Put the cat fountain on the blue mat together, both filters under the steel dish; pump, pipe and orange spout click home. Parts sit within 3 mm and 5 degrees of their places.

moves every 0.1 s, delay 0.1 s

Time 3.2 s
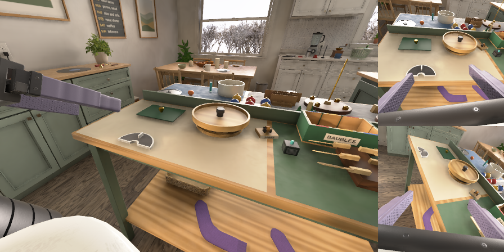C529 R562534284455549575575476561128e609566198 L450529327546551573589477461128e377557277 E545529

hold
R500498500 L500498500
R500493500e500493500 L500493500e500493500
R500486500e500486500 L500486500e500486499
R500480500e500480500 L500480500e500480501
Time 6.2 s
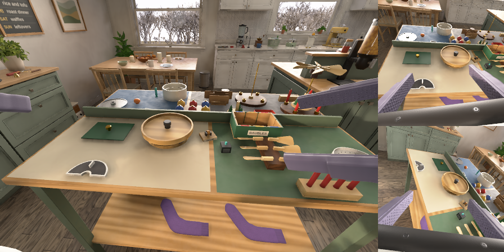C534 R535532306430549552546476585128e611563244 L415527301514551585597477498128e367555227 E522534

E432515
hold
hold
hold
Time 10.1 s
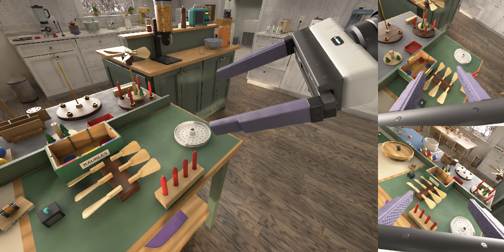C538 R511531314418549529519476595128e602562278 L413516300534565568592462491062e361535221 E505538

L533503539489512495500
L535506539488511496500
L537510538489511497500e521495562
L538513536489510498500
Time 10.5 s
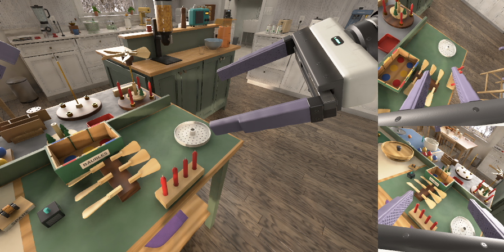C538 R511531314418549529519476595128e602562277 L428518318550573546586452482050e364532254 E505538

L539515533489508499500
L540518531489507500500
L540520529490506500500
L540522526491506501500
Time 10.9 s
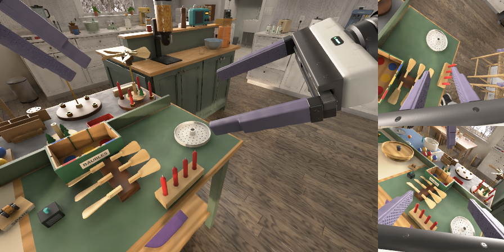C538 R511531314418549529519476595128e602562277 L446525332556579525583448480050e376531277 E505538

L540524524492505502500
L540526522492504502500e530499526
L540528520493504503500
L540529519494504504500
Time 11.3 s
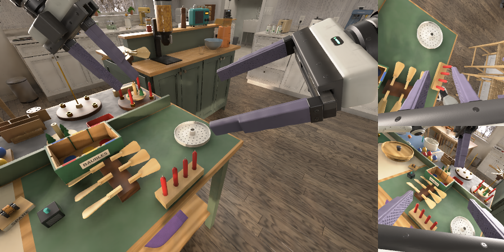C538 R511531314418549529519476595128e602562277 L464537343554583509583448481050e391531291 E505538

L540532517495504505500
L539533516497503506500
L537534516499503507500
L536535516501503508500
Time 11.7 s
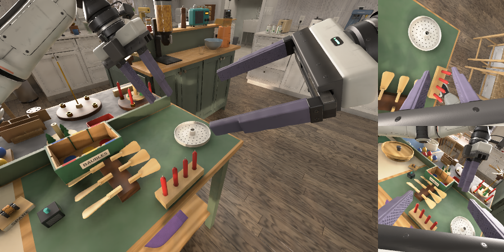C538 R511531314418549529519476595128e602562277 L481551350547588500586454479050e407532301 E505538

L534537518503502508500
L531538521506502509500
L525540525510502510500e527503505
L520541529514502510500
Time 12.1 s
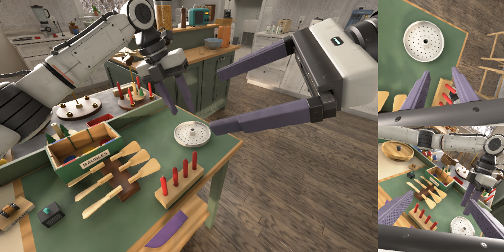C538 R511531314418549529519476595128e602562277 L496568359534594503591468473050e424534306 E505538

L513539533516502509500
L508538534517502509500
L505534533517503508500
L503530529515503506500
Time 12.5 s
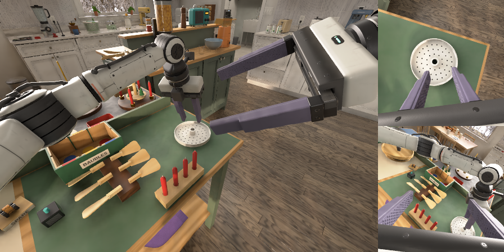C538 R511530314418549529519476595128e602562278 L502585373521595524593489465050e433537307 E505538

L501521522512502504500
L500513513508501502500
L500505506
L500501502501500500500
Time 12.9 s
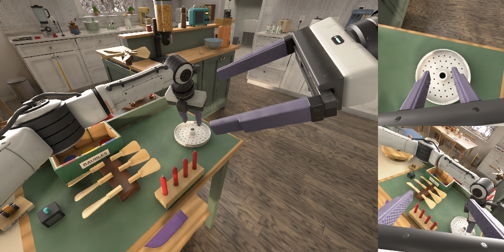C538 R511530314418549529519476595128e602562278 L502594381516591537592500461050e435542307 E505538

L500500501
hold
L500501500
L500506499
L500513499
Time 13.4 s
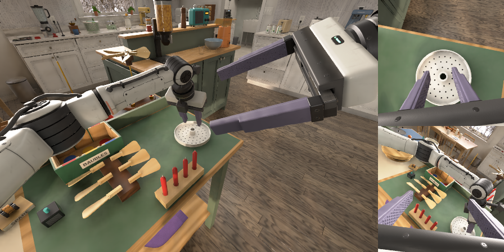C538 R511530314418549529519476595128e602562278 L502594381516591538592500461050e435542307 E505538

L500521499
L501525498
L501521498
L500513499
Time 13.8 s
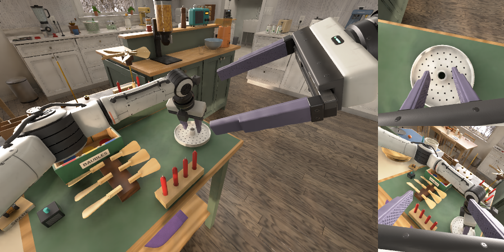C538 R511530314418549529519476595128e602562278 L502604380516591537592500461050e435546306 E505538

L500506500
hold
hold
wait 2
L500500500500500501460
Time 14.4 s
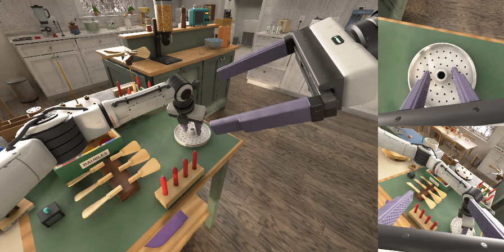C538 R511530314418549529519476595128e602562278 L502606380516591538592500461050e435548306 E505538

L500500500500500501460
L500500500500500500460
hold
hold
